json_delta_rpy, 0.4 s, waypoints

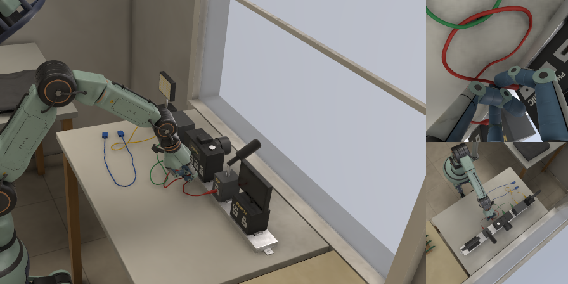R 570 0 35, 37 3 -93, 93 7 37, 14, tips 0 28 101, 8 1 128, -10 1 130. Base. Camera 25 -1316 1071, 37 77 -53, 92 -38 10

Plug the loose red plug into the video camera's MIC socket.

{"arm": {"position": {"x": 17.4, "y": 1.8, "z": 5.0}, "rotation": {"roll": 0.0, "pitch": 0.3, "yaw": 0.0}, "grip": 0.00, "thumb": {"thumb_x": 0.0, "thumb_y": -0.2, "thumb_z": -0.6}, "index": {"index_x": -11.7, "index_y": 0.0, "index_z": -8.4}, "middle": {"middle_x": 9.1, "middle_y": -0.2, "middle_z": -4.4}}, "base": {"forward": -0.1, "left": 0.3, "turn_left": 0.0}}
